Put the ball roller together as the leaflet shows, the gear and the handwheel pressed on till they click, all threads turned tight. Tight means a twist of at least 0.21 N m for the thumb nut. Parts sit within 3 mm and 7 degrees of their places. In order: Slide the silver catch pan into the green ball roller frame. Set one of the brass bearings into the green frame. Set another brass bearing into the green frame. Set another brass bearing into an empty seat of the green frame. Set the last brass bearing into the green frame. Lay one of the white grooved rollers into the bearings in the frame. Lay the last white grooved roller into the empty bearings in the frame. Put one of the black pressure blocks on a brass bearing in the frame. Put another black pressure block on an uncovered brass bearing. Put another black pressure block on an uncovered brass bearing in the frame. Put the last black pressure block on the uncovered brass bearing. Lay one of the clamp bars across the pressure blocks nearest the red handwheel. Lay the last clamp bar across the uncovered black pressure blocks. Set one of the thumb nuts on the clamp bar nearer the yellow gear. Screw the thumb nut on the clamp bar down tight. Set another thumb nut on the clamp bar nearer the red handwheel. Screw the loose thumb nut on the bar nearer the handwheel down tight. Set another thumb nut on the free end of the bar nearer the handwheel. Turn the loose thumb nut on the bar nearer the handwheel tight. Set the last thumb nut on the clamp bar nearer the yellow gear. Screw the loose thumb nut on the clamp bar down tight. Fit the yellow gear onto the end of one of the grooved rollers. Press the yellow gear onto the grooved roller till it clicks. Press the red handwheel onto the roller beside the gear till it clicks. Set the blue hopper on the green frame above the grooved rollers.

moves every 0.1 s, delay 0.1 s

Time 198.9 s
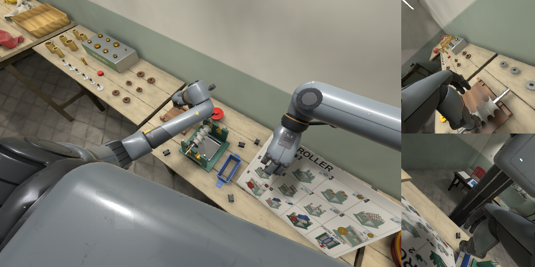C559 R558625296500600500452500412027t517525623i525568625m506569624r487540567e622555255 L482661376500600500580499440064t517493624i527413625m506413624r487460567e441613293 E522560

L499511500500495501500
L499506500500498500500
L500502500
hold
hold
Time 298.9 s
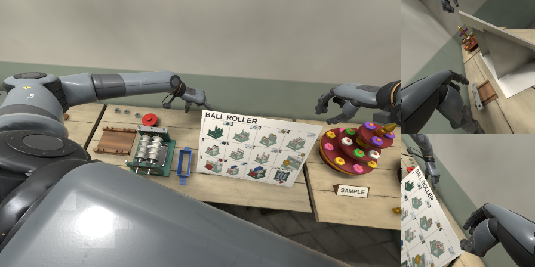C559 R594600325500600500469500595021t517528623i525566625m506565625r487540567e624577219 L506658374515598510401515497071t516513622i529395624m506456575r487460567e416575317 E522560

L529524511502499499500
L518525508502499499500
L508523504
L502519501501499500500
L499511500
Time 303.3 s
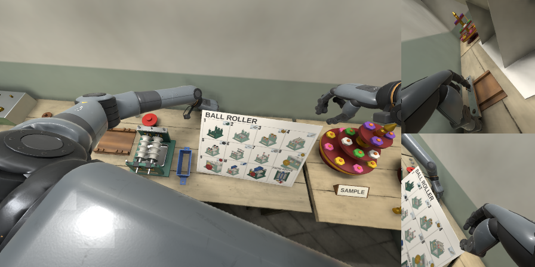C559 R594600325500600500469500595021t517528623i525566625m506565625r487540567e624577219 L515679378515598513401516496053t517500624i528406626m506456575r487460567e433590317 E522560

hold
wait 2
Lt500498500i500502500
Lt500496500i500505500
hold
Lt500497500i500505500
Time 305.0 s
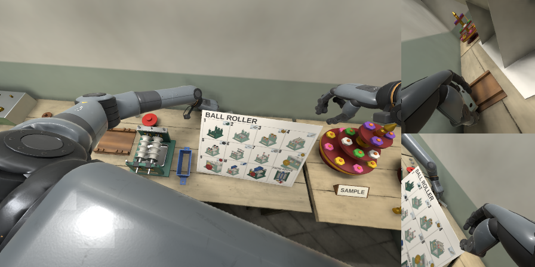C559 R594600325500600500469500595021t517528623i525566625m506565625r487540567e624577219 L516679378515598513401516496020t518479623i526431624m506456570r487460562e433590317 E522560

Lt499505500i500499501m500500505r500500505
Lt499503500i500501501
Lt499500501i500500502r500500505
hold
Lt500495500i500504500
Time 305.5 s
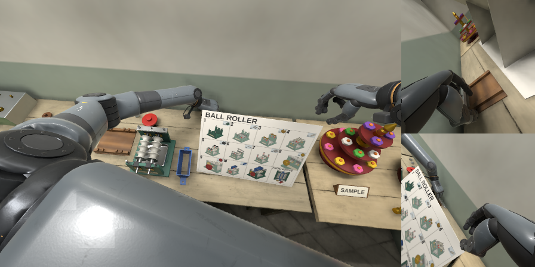C559 R594600325500600500469500595021t517528623i525566625m506565625r487540567e624577219 L515679378515598513401516496017t517478624i525433625m506456575r487460567e433590317 E522560

Lt500494500i499506500
Lt500494500i499506500
Li499505500
Lt500495500i499506500
Lt500495500i499506500
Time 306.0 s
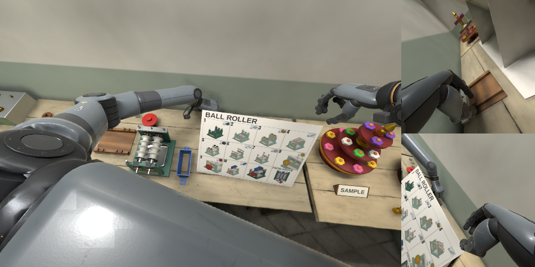C559 R594600325500600500469500595021t517528623i525566625m506565625r487540567e624577219 L515679378515598513401516496006t517471624i525441625m506456575r487460567e433590317 E522560

Lt500495500i499506500
Lt500495500i499507500
Lt500495500
L500498500t500501500i501494499
L500491500t500508500i501486500
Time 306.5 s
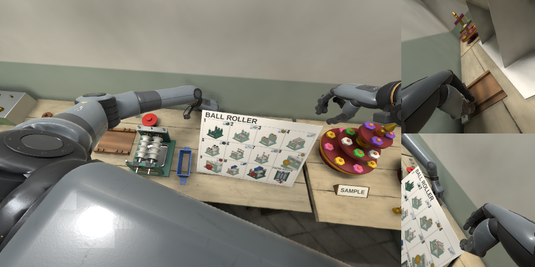C559 R594600325500600500469500595021t517528623i525566625m506565625r487540567e624577219 L516679378515598513401516496000t517464624i524449625m506456575r487460567e433590317 E522560

L500485500502501499500t500499500i500495500
L500486499504503499500t500503500i500494500
L500490499506504499500t500501500i500498500
L502493499506504498500t500509500i501491500
L503494500506504497500t500502500i500498500
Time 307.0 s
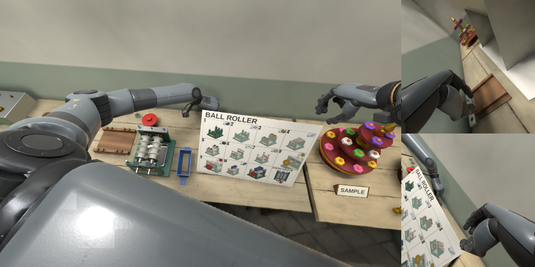C559 R594600325500600500469500595021t517528623i525566625m506565625r487540567e624577219 L516673378518596520402518502008t517470624i525437625m506456575r487460567e429587317 E522560

L504494499506504497500t500505500i500495500
L505494500506504498500t500501500i500499500
L506495500506504498500t500507500i501493500
L507497500506504497500t500502500i500499500
L507498500506504497500t500507500i500494500
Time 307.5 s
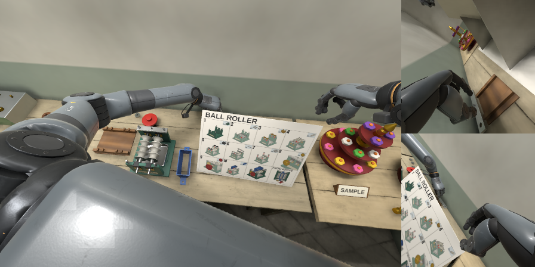C559 R594600325500600500469500595021t517528623i525566625m506565625r487540567e624577219 L519670378524593529403522512017t517477624i526430625m506456575r487460567e427589316 E522560

L507498500506504497500t500501500i500499500
L506499500506504497500t500507500i500493500
L506500500506505497500t500501500i500499500
L507500500506505497500t500506500i500494500
L508500500505504497500t500501500i500499500
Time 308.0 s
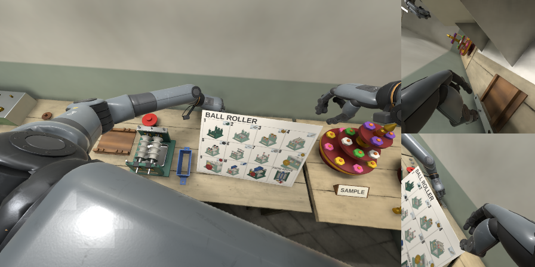C559 R594600325500600500469500595021t517528623i525566625m506565625r487540567e624577219 L523669379532587537406525522024t516482624i526426625m506456575r487460567e429592314 E522560

L507501500505504497500t500507500i500494500
L507501500506504496500t500502500i500499500
L507501500506504496500t500507500i500494500
L507502501505504497500t500501500i500498500
L508502501505504497500t501507500i501493500
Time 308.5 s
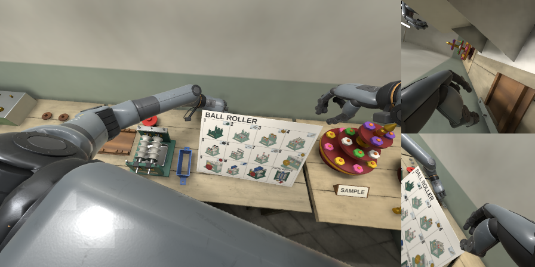C559 R594600325500600500469500595021t517528623i525566625m506565625r487540567e624577219 L527670379540581543409528532034t516488624i527419625m506456575r487460567e433597311 E522560

L508502501505504497500t500502500i500498500
L510502501504503498500t500507500i500493500
L510502501t500511500i501490500
L506501501t500516500i501485500
L502500500500500499500t500513499i501487499
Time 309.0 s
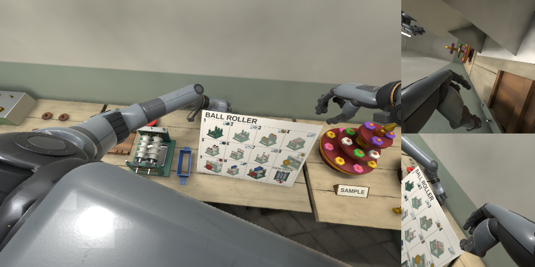C559 R594600325500600500469500595021t517528623i525566625m506565625r487540567e624577219 L532671380544577546412528537053t517501624i528407626m506456575r487460567e438599310 E522560

hold
hold
Lt500502500
Lt500506498i501493498m500498507r500500502
Lt500515494i502483492m500482528r500496520
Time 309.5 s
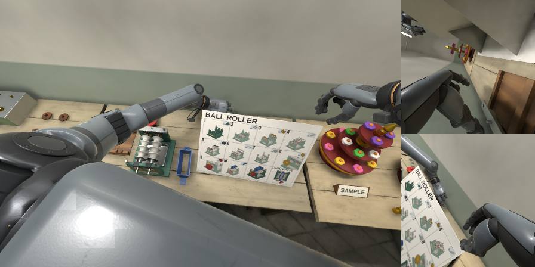C559 R594600325500600500469500595021t517528623i525566625m506565625r487540567e624577219 L532671380545577546412529537070t516512622i529396624m506456579r487460568e438600310 E522560

Lt500523488i502479488m500446539r498466545
Lt501522486i502481487m500424526r494429541
Li502485488m500429504r493415516
Lt500507493
Lt500503497r497473489
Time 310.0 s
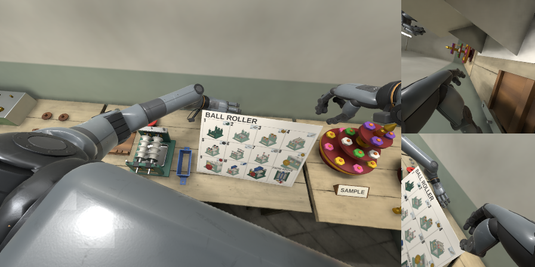C559 R594600325500600500469500595021t517528623i525566625m506565625r487540567e624577219 L532671380545577546412529537096t517535608i532371608m506373610r480378609e438600310 E522560

Lr499492495
L500501500
L500503500499500501500
L501504501
L501505501499500500500
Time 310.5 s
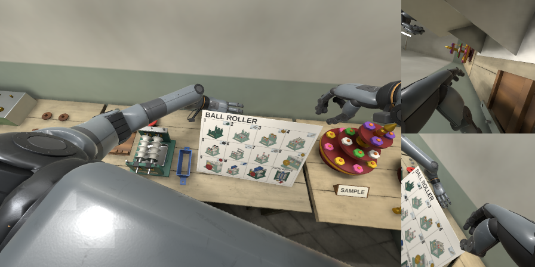C559 R594600325500600500469500595021t517528623i525566625m506565625r487540567e624577219 L532672380544577545412529537096t517537606i532370606m506369608r480370604e439600310 E522560

L501506501498500500500
L501505501
L500505501499500500500
L500505501499500500500
L501505501
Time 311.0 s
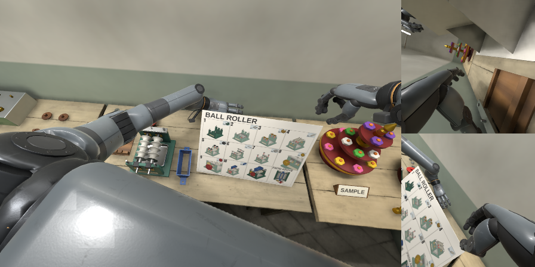C559 R594600325500600500469500595021t517528623i525566625m506565625r487540567e624577219 L532675381544578543412530537096t517537606i532370606m506369608r480370604e443600311 E522560

L500505500
L500505500
L500506500
L500505500
L499504500
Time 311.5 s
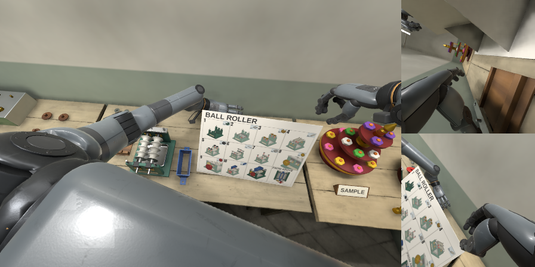C559 R594600325500600500469500595021t517528623i525566625m506565625r487540567e624577219 L532678381544579543412530537096t517537606i532370606m506369608r480370604e446601310 E522560

L500503500
L500503500
L500502500
L500502500
L500502500
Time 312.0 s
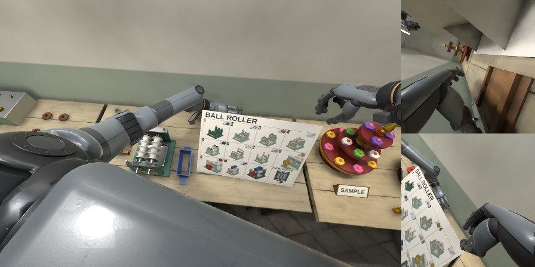C559 R594600325500600500469500595021t517528623i525566625m506565625r487540567e624577219 L533680381544579543412530537096t517537606i532370606m506369608r480370604e447602310 E522560

L500502500
L500502500
L500502500
L500503499
L500503500
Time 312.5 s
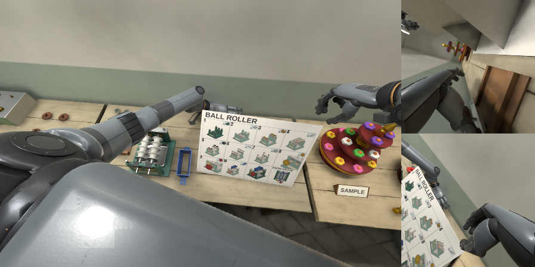C559 R594600325500600500469500595021t517528623i525566625m506565625r487540567e624577219 L533681381544579543412529537096t516537606i532370606m506369608r480370604e448602310 E522560

L500500500
hold
Lt502500500
hold
hold
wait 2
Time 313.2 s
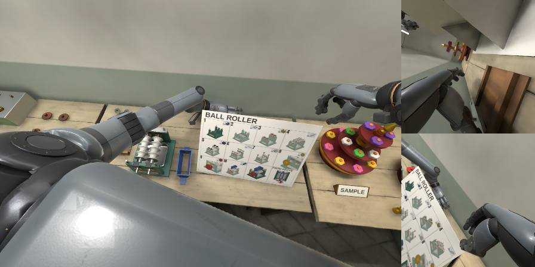C559 R594600325500600500469500595021t517528623i525566625m506565625r487540567e624577219 L533680381544579543412529537096t516537606i532370606m506369608r480370604e448602310 E522560

L499501500
L499502500499499499500
L496502500
L490502500
L484502501500500499500t503501500
L480502502
L479503502t504502499
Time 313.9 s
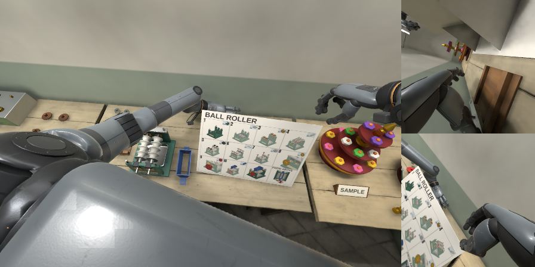C559 R594600325500600500469500595021t517528623i525566625m506565625r487540567e624577219 L527681381544579544412529536096t516537607i532370606m506369608r480370604e444602309 E522560

L479502501
L479502501
L479503501t504501499
L479503501498500499500
L479502502497499500500t504501499
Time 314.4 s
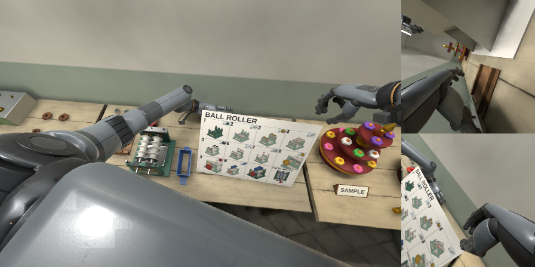C559 R594600325500600500469500595021t517528623i525566625m506565625r487540567e624577219 L517681382544579543412529536096t516537606i532370606m506369608r480370604e438602308 E522560

L479503503496499501500
L479503503494499501500t504502499
L479502502494499502500
L479503500494499502500
L479502498493498501500t504502499
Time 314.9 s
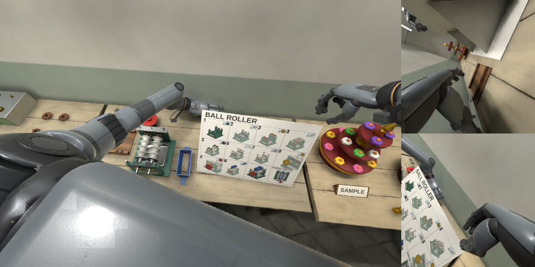C559 R594600325500600500469500595021t517528623i525566625m506565625r487540567e624577219 L506681382540584537410528533096t517537606i532370606m506369608r480370604e433600308 E522560

L479502496493498502500
L482502493494499502500
L484501490494499502500
L486501488494498501500
L489501487494498501500t502501499
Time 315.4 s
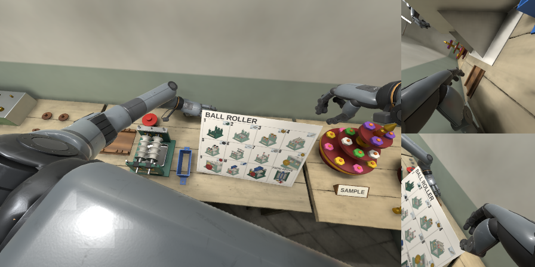C559 R594600325500600500469500595021t517528623i525566625m506565625r487540567e624577219 L498681379535589530408527528096t519537606i532370606m506369608r480370604e426599306 E522560

L493500488495499501500t500501499
L496499491497500501500t497500500
L498500494498500501500
Lt497500500
hold
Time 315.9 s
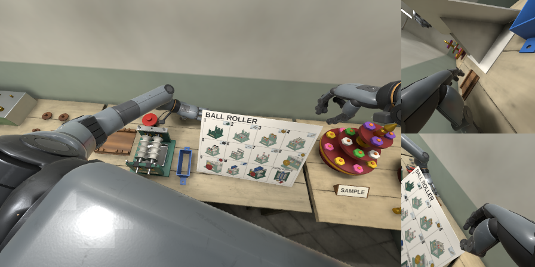C559 R594600325500600500469500595021t517528623i525566625m506565625r487540567e624577219 L495681373533591524407527525096t517537607i532370606m506369608r480370604e422598304 E522560

hold
L500498500
L500492500
L500486501500499500500
L502485507500497501500
L503487513499495501500
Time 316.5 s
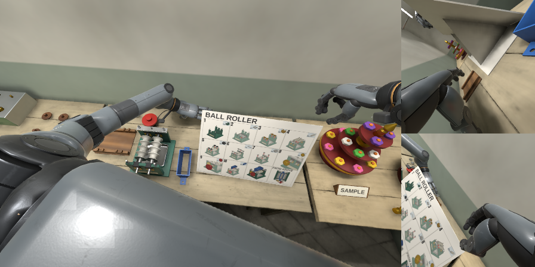C559 R594600325500600500469500595021t517528623i525566625m506565625r487540567e624577219 L495677374532591524407527524096t517537607i532370606m506369608r480370604e420596304 E522560

L504491516499494501500
L503495514500495502500
L502497509500497501500
hold
hold
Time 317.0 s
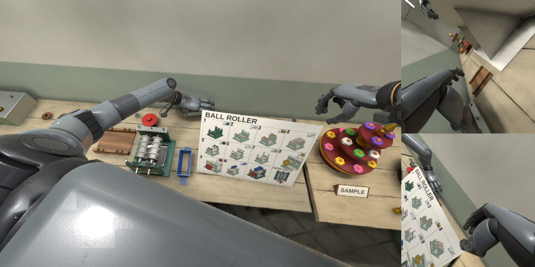C559 R594600325500600500469500595021t517528623i525566625m506565625r487540567e624577219 L496674381529592526405525516096t517537607i532370606m506369608r480370604e421595307 E522560

hold
hold
hold
L509501501503501499500
L518501501506503498500
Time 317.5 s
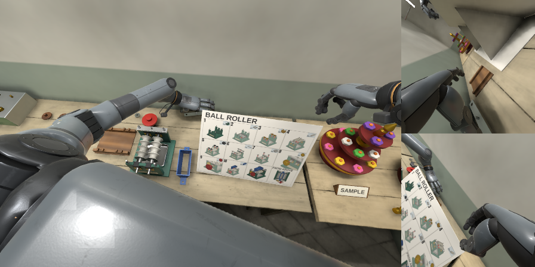C559 R594600325500600500469500595021t517528623i525566625m506565625r487540567e624577219 L498674381529592527405525517096t517537607i532370606m506369608r480370604e422595307 E522560

L526501502508504498500
L529501503510504497500e515506503
L529501503510505497500
L526502503509505497500
L521504502507504497500
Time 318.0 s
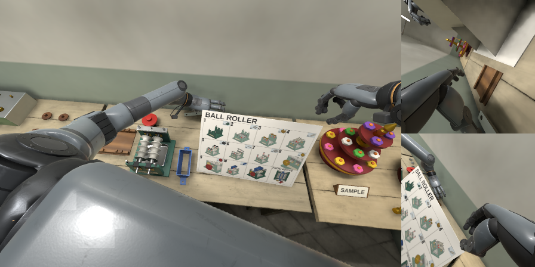C559 R594600325500600500469500595021t517528623i525566625m506565625r487540567e624577219 L514675383537584540408526530096t517537607i532370606m506369608r480370604e431599308 E522560

L514506501505502498500
L507509500
L503511500501500500500
L501507500
hold
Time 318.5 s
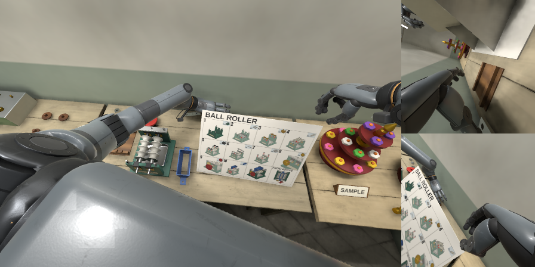C559 R594600325500600500469500595021t517528623i525566625m506565625r487540567e624577219 L517679384538582543409526532096t517537607i532370606m506369608r480370604e437601308 E522560

hold
hold
L499501499500501499500
L499502499
L500503499
L500503500
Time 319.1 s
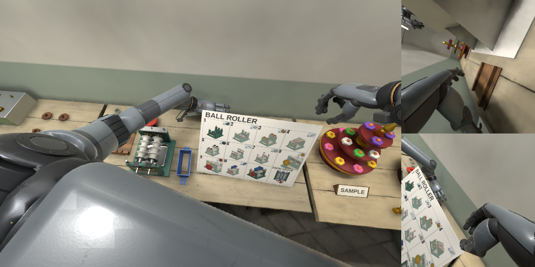C559 R594600325500600500469500595021t517528623i525566625m506565625r487540567e624577219 L517680383540582542410527533096t517537607i532370606m506369608r480370604e438602308 E522560

L500503500
L500502500
L500502500
L500502500
L500502500
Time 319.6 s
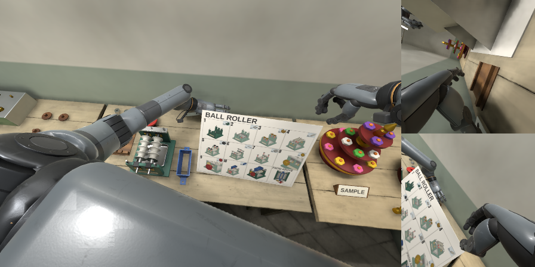C559 R594600325500600500469500595021t517528623i525566625m506565625r487540567e624577219 L517681383539582542410527533096t517537607i532370606m506369608r480370604e439602308 E522560

L500502500
L500503500
L500504500
L500500500t502501499
hold
